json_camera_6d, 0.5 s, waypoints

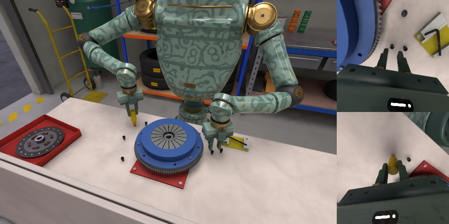R -175 3 921, 0 80 60, 90 -26 35, 27. L 192 143 781, 2 80 60, 99 -11 12, 26. Base. Camera 642, -1 -80 -60
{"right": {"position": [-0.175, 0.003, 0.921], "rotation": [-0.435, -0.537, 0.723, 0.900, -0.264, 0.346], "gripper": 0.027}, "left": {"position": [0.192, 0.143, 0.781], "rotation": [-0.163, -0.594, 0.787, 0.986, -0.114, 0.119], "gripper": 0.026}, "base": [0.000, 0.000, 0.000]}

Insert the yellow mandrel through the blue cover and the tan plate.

{"right": {"position": [-0.165, -0.019, 0.893], "rotation": [-0.435, -0.536, 0.724, 0.900, -0.264, 0.346], "gripper": 0.000}, "left": {"position": [0.193, 0.143, 0.781], "rotation": [-0.163, -0.592, 0.789, 0.986, -0.113, 0.119], "gripper": 0.026}, "base": [0.000, 0.000, 0.000]}
